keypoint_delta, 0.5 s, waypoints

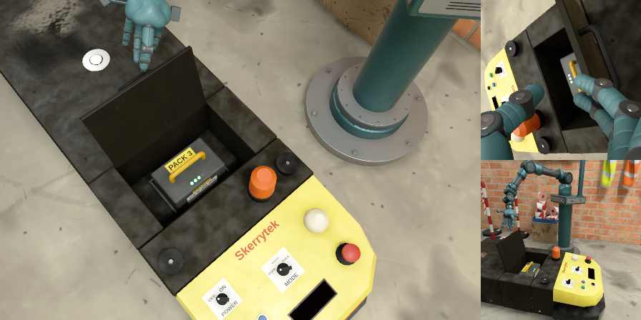R -211 751 579, -21 78 -59, -28 53 80, 30, tips 0 -27 144, 35 99 132, 12 21 146, -12 21 146, -35 99 132. Camera 1350, 2 92 39, 100 -3 0

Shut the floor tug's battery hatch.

R431532535499502502512505503t500502500i500503498m500502500r500502500l500503498
